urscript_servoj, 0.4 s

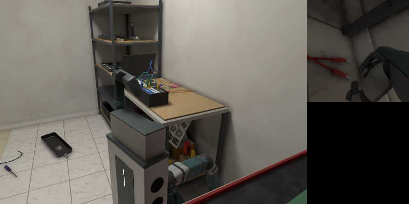R joints -1 91 68 -21 -27, 689 10 64, 14 -27 -95, 93 38 2, 13, tips 17 27 106, 17 67 108, 6 43 74. Torso joints 143. Base. Camera -482 -572 1339, 60 72 -35, 77 -64 0
servoj([-0.0189, 1.5926, 1.1805, -0.3592, -0.4670])
rq_move(220)
set_thumb([0.017, 0.027, 0.106])
set_index([0.017, 0.067, 0.108])
set_middle([0.006, 0.043, 0.074])
set_torso([0.143])
set_base([0.000, 0.000, 0.0000])

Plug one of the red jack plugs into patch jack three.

servoj([-0.0312, 1.7727, 0.8921, -0.2099, -0.4960])
rq_move(219)
set_thumb([0.017, 0.027, 0.107])
set_middle([0.006, 0.044, 0.074])
